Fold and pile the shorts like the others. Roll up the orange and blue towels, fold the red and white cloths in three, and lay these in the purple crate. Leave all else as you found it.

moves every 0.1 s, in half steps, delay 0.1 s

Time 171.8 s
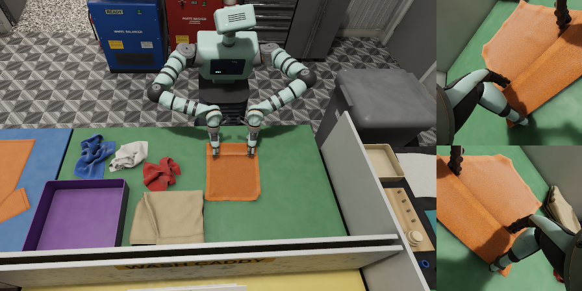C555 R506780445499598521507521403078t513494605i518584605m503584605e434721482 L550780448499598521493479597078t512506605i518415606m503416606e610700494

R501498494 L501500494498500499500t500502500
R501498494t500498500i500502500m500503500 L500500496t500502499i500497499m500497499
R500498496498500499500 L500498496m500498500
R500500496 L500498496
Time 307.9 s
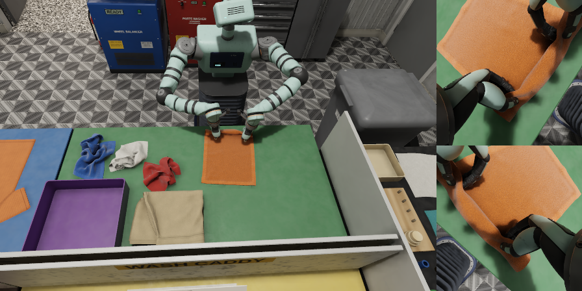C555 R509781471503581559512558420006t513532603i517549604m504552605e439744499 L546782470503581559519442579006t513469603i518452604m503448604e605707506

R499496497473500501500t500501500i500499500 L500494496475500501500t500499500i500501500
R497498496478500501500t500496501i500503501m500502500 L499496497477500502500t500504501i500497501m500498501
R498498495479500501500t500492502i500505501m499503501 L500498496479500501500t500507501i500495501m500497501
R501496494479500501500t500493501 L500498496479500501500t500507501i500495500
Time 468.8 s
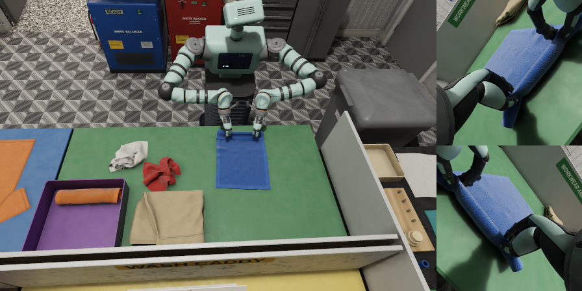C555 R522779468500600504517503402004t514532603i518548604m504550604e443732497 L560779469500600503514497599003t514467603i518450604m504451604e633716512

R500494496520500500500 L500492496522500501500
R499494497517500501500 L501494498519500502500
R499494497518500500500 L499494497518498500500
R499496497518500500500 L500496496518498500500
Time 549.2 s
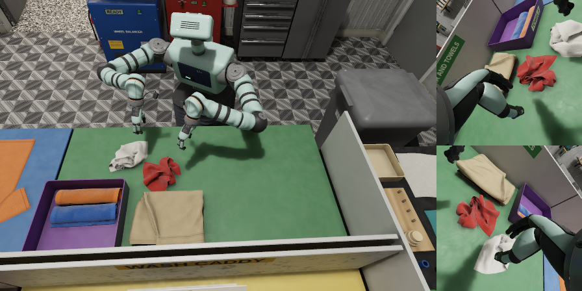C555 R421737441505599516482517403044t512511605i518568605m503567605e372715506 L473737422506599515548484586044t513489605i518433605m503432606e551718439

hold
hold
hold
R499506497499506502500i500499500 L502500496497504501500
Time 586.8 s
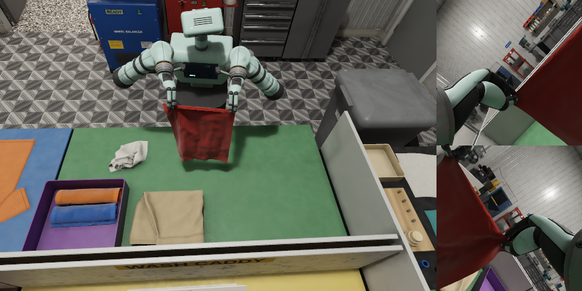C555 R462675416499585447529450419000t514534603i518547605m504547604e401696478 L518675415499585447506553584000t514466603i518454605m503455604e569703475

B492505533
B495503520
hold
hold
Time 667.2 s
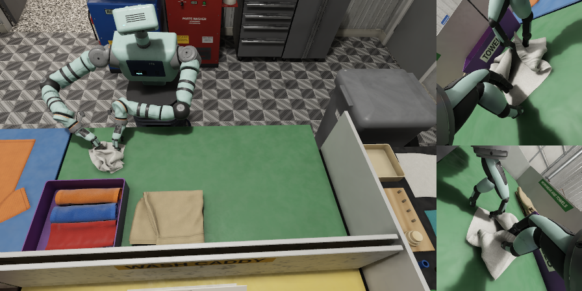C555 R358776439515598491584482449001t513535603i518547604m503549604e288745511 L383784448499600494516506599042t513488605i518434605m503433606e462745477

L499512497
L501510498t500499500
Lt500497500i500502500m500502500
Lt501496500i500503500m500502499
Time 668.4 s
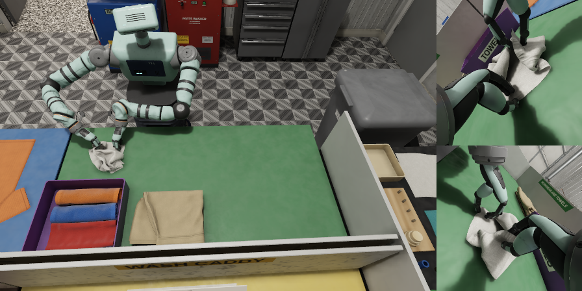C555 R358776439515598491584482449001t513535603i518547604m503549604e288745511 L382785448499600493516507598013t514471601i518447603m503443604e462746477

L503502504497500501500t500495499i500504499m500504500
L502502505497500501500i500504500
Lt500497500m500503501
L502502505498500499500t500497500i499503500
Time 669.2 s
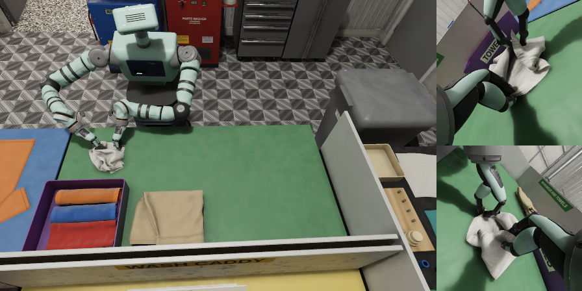C555 R358776439515598491584482449001t513535603i518547604m503549604e288745511 L382786448498599489516512598000t513464601i517452603m503451603e462747477

L503502504498500499500t501494498m500502500
Li499507498m500503500
Lt501493498
hold
L503504504m500502499
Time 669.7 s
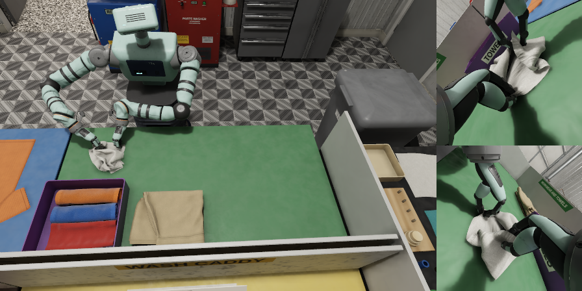C555 R358776439515598491584482449001t513535603i518547604m503549604e288745511 L382785448498599487516513598000t513464602i517452604m503453604e462747478

Lt501492497i500508497m500503499
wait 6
R504492502499498497500t501504499i500496499m500498500
R504486500498498495500t501503499i500497499m500499500
R504484500498498495500t501502500
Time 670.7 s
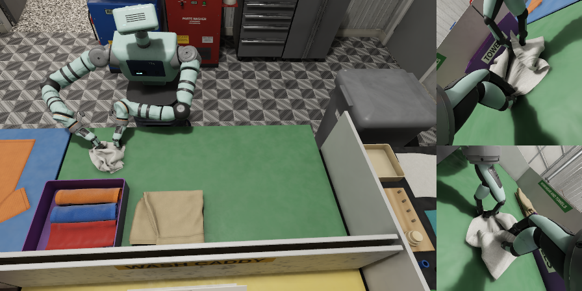C555 R358775439516598490584481450001t513535603i518547605m503549605e288745511 L382785448498599487516513598000t513464602i518452604m503454604e462747478

R504482500496496494500
R504482500495496496500t501502500i499498500
R504486500497498496500
R504490502
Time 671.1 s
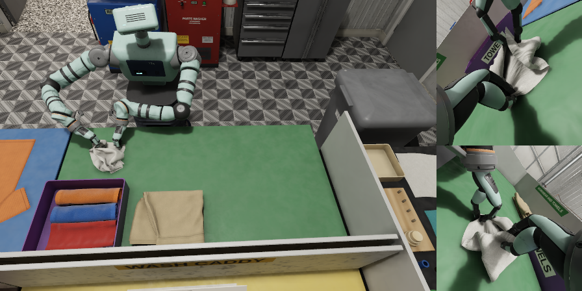C555 R359772438520597488585477452002t513534603i518547605m503549605e288745511 L382785448498599487516513598000t513464602i518452604m503454604e462747478

Rm500498500
hold
Ri500497499
hold
R502496501 L504500502
R502490501498498499500 L504494502
R502486501499498497500 L504484502502500501500
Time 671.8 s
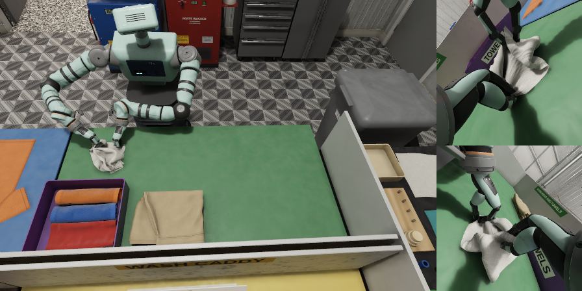C555 R359771438521597488585476452001t513534604i517547605m503548605e288745511 L382785448498599487516513598000t513464602i518452604m503454604e462747478

R503484504499498497500 L506474501i499509497
R503482504497498496500 L508470502501502498500
R504480502497498496500 L508470502503502499500
R504480502497498496500 L510468498t501491497
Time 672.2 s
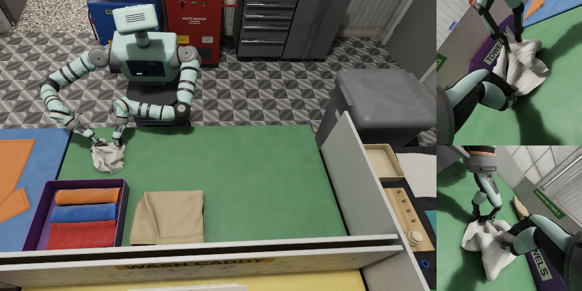C555 R359768438523596487585473454001t513534604i517547605m503548605e288745512 L383781448498599488517512598000t513464602i517453604m503454604e463746477

R504478502497498496500 L512468497502502501500
R504478500497498496500 L513466500503502499500
R506476501498498495500 L513466500503502499500m501503499
R505476503498498495500 L514466498t501491496
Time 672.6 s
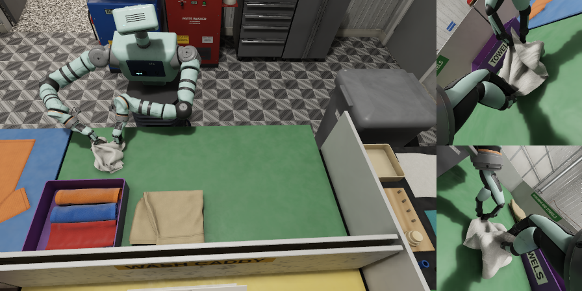C555 R360764438526595486585470456001t513534604i517547605m503548605e288744511 L385775447498600490518510598000t513464602i517453605m503454604e465743476

R505476503497498496500 L516468499500502500500i500510497
R506474501497498496500 L518468500
R506474501497498496500 L521468499497502501500t501490496
R506476501497498496500 L522470499496504500500m500503499
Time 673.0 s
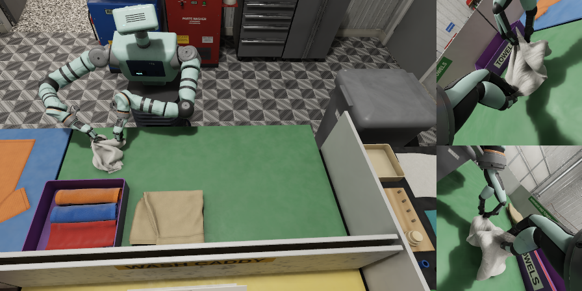C555 R361759438530594485584467458001t513534604i517547605m503548605e288743511 L388768446498600491519509598000t513465602i517453605m504454604e468739474

R506478501498498495500 L525472499i499509496
R506478501 L525474499497502501500t501489496m500504499
R506478501499500497500 L527476499495502502500
R509478500497502496500 L527476499496502500500i500510496
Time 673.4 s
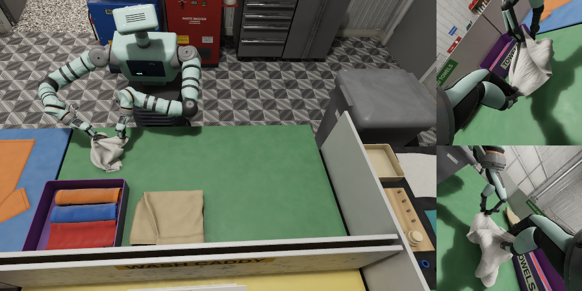C555 R362755437533593484584463459001t513534604i517547605m503548605e288742510 L393762446497599488522512597000t513465603i517453605m504455604e473737474

R509478500 L527478499497502501500
R508480502499500497500 L527480499497502501500
R508482502499500497500 L524482500497502501500t501489496m500504498
R506484501497500496500 L522484499497502501500
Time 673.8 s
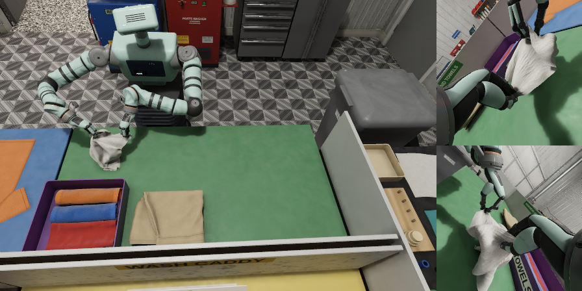C555 R364751437535592483583461459002t513534604i517547605m503549606e288741509 L399758445496599485523515596000t514464603i518453605m504455605e479735474

R506486501 L522486499
R505488503 L517488501498500499500
R504492502 L508492502498500499500t501489495i499511496
hold
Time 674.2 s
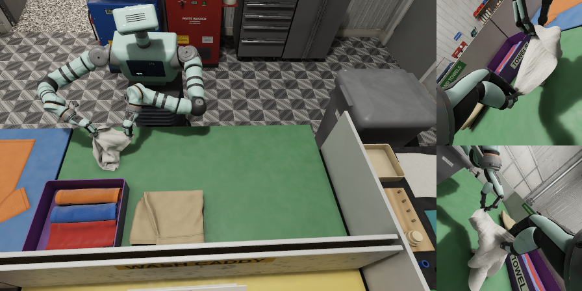C555 R365748437536591482582459460002t513533604i517547605m503549605e289741508 L403755444496599484524517596000t514464603i518453605m504455605e483734474

L501498503
Lt501488495m500504498
hold
hold
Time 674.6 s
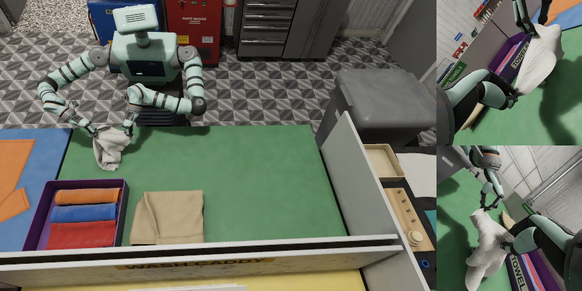C555 R365748437536591482582459460002t513533604i517547605m503548605e289741508 L403755444496599483524517596000t514465603i518454605m504455605e483734474

hold
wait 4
R501494503 L505496503
R499490502500502500500 L510494502
R499486502 L512494503
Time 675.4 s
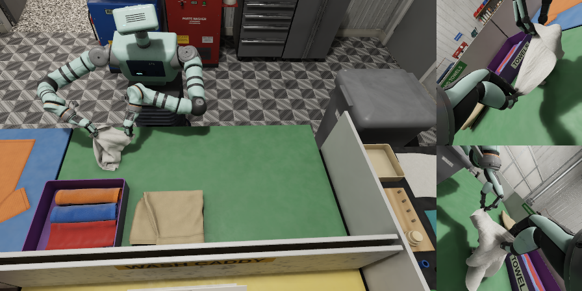C555 R365748437536591482582459460002t513533604i517547605m503548605e289741508 L403755444496599483524517596000t514465603i518454605m504455605e483734474

R499486502500502500500 L514494504
R500486500 L514494502
R500486500500502500500 L514494502
R499488502500504500500t500503499 L512494503
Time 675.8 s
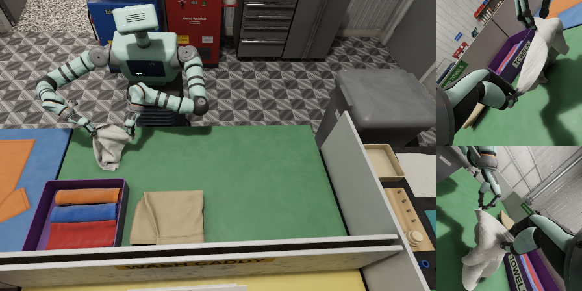C555 R364746436536591482581459458001t513534604i517547605m503548605e288739508 L406755445496599483524517596000t514465603i518454605m504455604e486734475

R499490502 L509494504
hold
L504496502
hold
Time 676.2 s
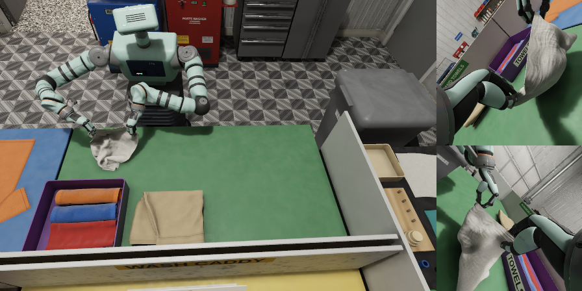C555 R364744436536591481581459457000t513534603i517547605m503548605e288738508 L407754445496599483524517596000t514465603i518454605m504456604e487734475

hold
hold
hold
hold
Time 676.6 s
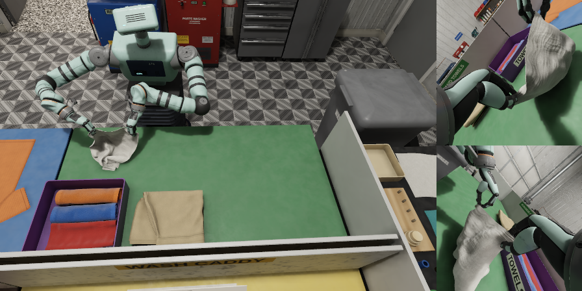C555 R364744436536591481581459457000t513534603i517547605m503548605e288738508 L407754445496599483524517596000t514465603i518454605m504456604e487734475

hold
hold
hold
hold
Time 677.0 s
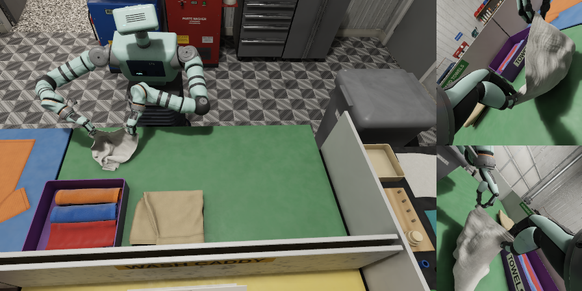C555 R364744436536591481581459457000t513534603i517547605m503548605e288738508 L407754445496599483524517596000t514465603i518454605m504456604e487734475

hold
hold
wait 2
R505486503499506502500t500506498i500495498m500498499 L506484501497500501500t501489496i499510496
R510476502496512505500t501508497 L511472501496498500500t500490497i499509497m500503499
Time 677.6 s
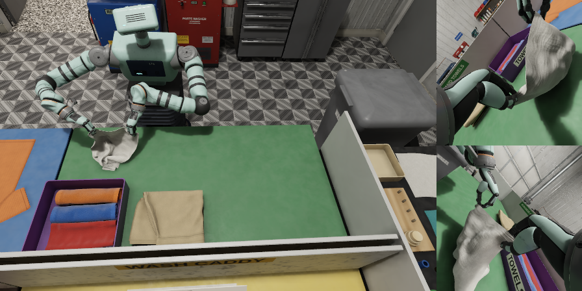C555 R364744436536591481580459456000t513534603i517546605m503548605e288738508 L407754445496599483524517596000t514465603i518454605m504456604e487734475

R512472503495516506500i500494498m500498499 L515464501494496499500t500491497i499508497
R514468504496516505500 L516460499494494499500
R514466502496518505500 L517456497494494499500
R515464501495520506500 L518454495494494499500
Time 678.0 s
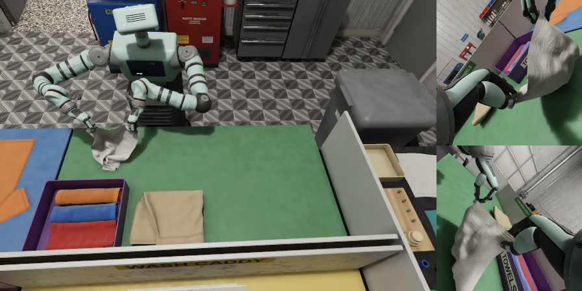C555 R366739436530592474576461448000t514535603i518546605m503547604e287732508 L410746444497598479521521595000t514465603i518453606m504456605e489729475

R518462500496522509500 L520452496492494498500t500492497
R520460500496522509500 L522448495492494498500
R521458499494522508500 L525446494492494498500
R522456499494524508500 L525446494492492498500
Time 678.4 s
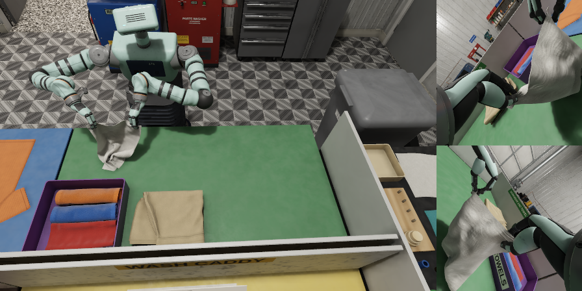C555 R369731435519593467569464438000t514535603i518546605m503547604e288725504 L415736442499596473517526595000t514465603i518453606m504456605e491721474

R523454498494526508500 L526444492490492498500
R525452499495526506500 L528442493489492499500
R526450497494524504500 L530442492491494500500
R526450497495520502500 L531442490493496501500
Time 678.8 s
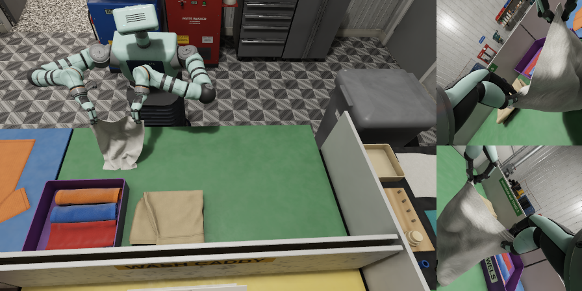C555 R374721434507592461558464427000t514535603i518546605m503547604e293717497 L420724440502594466512533594000t514465603i518453606m504456605e493713475

R528450498496516500500 L531442490493498501500
R527450495495514496500 L532444489493498501500
R528448493494512493500 L534442489493498501500
R529448494494512493500 L534442489493498501500e514494507
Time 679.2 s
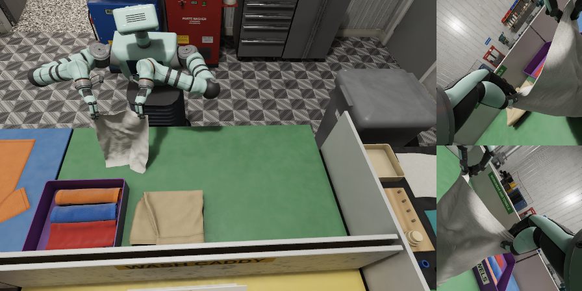C555 R379711432503590457548461421000t514535603i518546605m503547604e300710489 L427712437502592462510538592000t514465603i518453606m504456605e498707478

R530448492496512494500 L535444488491498500500
R531450490496512494500 L535446486491498500500
R531450490494512495500 L535446486493498501500
R528450491494512495500 L533448487493498501500
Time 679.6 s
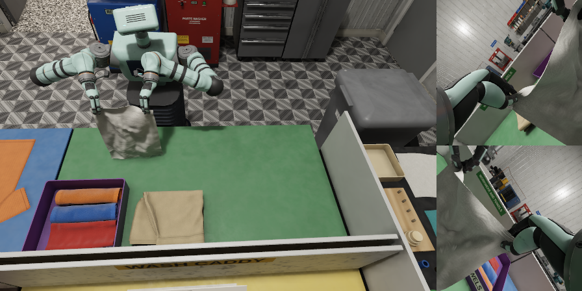C555 R386700430503589454538456419000t514535603i518546605m503547604e308704484 L435700433502590457508543590000t514465603i518453606m504456605e502705480

R528452491496512494500 L533450487493498501500
R529452489496510494500 L533450487493498501500
R529454489495510496500 L533452487493498501500
R529456489495510496500 L531456486493498501500
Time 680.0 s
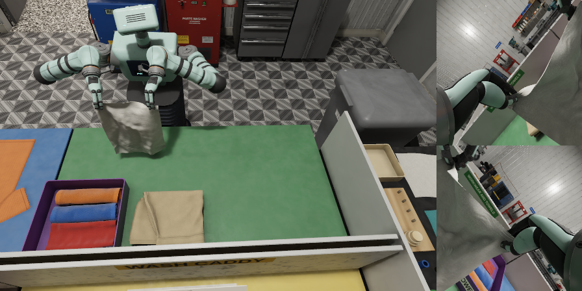C555 R392690427503587451529453417000t514535603i518546605m503547604e317697479 L442689429502588453507547588000t514465603i518453606m504456605e505702482

R527458490495510496500 L530460488
R524460491495508496500 L528462487496498500500
R524462491495508496500 L526464488493498501500
R521466492495508496500 L524466491
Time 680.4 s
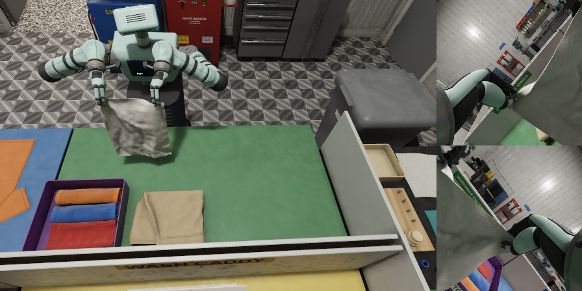C555 R398681424502586449522450416000t514535603i518546605m503547604e326691477 L449681426502586450505550586000t514465603i518453606m504456605e506700483

R520470494495506496500 L521470492496500500500
R518472495497506496500 L517474492496498500500
R508482497 L511484496
hold
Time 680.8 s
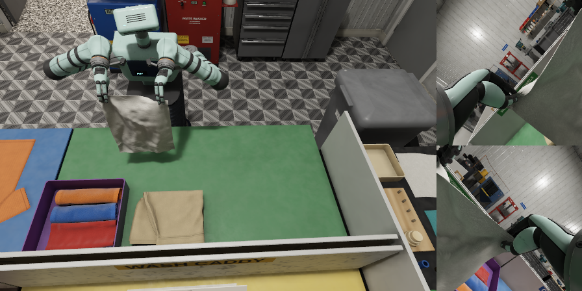C555 R402676422501585447516448416000t514535603i518546605m503547604e333687476 L453676423502585447504553585000t514465603i518453606m504456605e507699484

hold
hold
hold
hold
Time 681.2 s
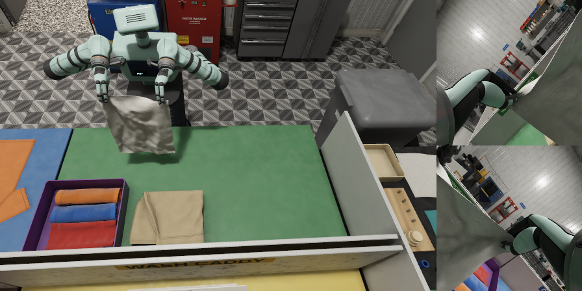C555 R402676422502585447516448416000t514535603i518546605m503547604e334687476 L454675423502585447504553585000t514465603i518453606m504456605e507699484

L496498505
R498496504
hold
hold
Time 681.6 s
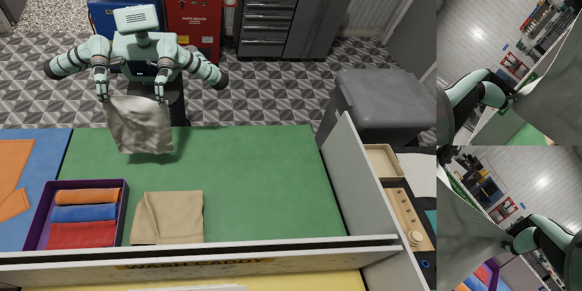C555 R402675422502585447516448416000t514535603i518546605m503547604e334687476 L453676423502585447504553585000t514465603i518453606m504456605e507699484

hold
hold
R498498504
hold
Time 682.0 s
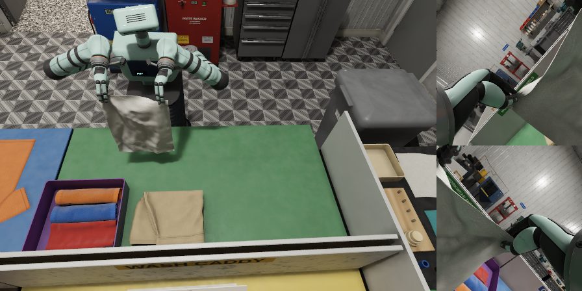C555 R402675422502585447516448416000t514535603i518546605m503547604e334687476 L453676423502585447504553585000t514465603i518453606m504456605e507699484

hold
hold
hold
hold
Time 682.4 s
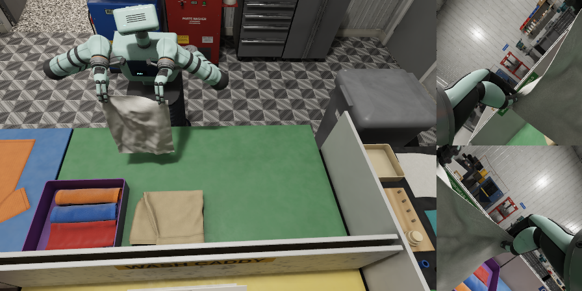C555 R402676422502585447516448416000t514535603i518546605m503547604e333687476 L453676423502585447504553585000t514465603i518453606m504456605e507699484

hold
hold
hold
hold
hold
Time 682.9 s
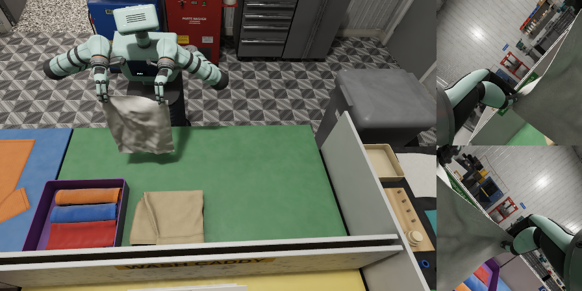C555 R402676422502585447516448416000t514535603i518546605m503547604e333687476 L453676423502585447504553585000t514465603i518453606m504456605e507699484

hold
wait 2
R506500492 L508498493
R513502477498498499500 L517502482
R519506469497498501500 L524508473497500501500
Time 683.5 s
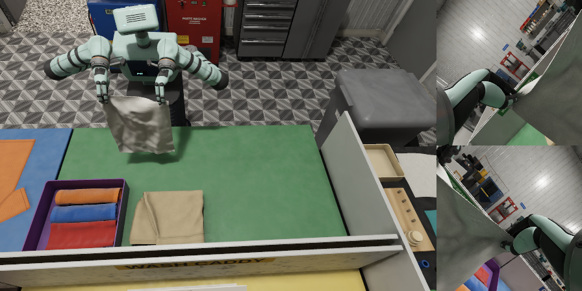C555 R403676420502585447516447416000t514535603i518546605m503547604e334687476 L454676422502585447504553585000t514465603i518453606m504456605e507699484

R521508466496498500500 L526510468496498500500
R522512462 L528510464
R521514459496498498500 L526512464496498498500
R522516457496498500500 L527516462496498500500
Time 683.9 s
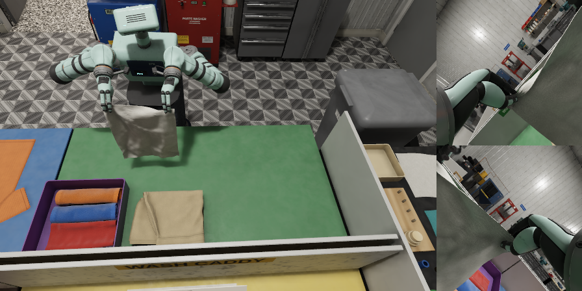C555 R408679411502584446518446418000t514535603i518546605m503547604e339690474 L460679414502584445504554584000t514465603i518453606m504456605e509704484

R522518457496498500500 L528518460496496500500
R523518456496498500500 L526520459
R523520456496496498500 L524522458496498500500
R520524457496498498500 L522524457
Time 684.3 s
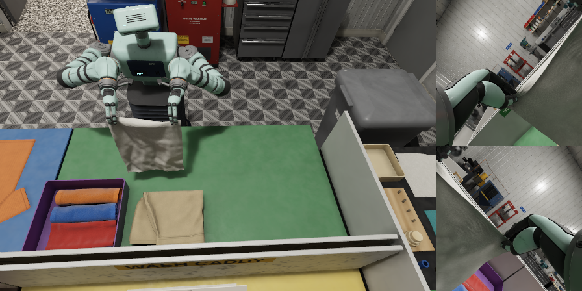C555 R414683401503583444519444419000t514535603i518546605m503547604e346694472 L467684404503583444502556583000t514465603i518453606m504456605e510708483

R520526458 L521524459
R518526462 L520526463498500499500
R514526465496500500500 L516526466
R513528468 L513526468498500499500
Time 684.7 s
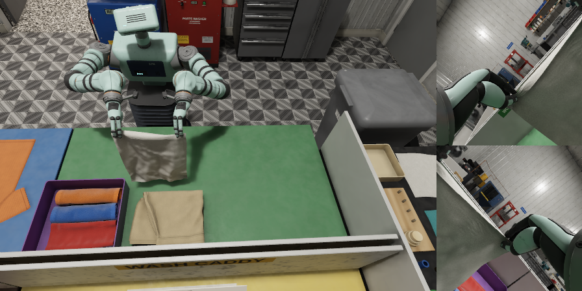C555 R418690391504582443519443420000t514535603i518546605m503547604e353697470 L472690395503582443502557582000t514465603i518453606m504456605e510712483

R514526471 L511524472
R509522476 L509522476
R508518484 L507518481497500501500
R503508493 L502508490
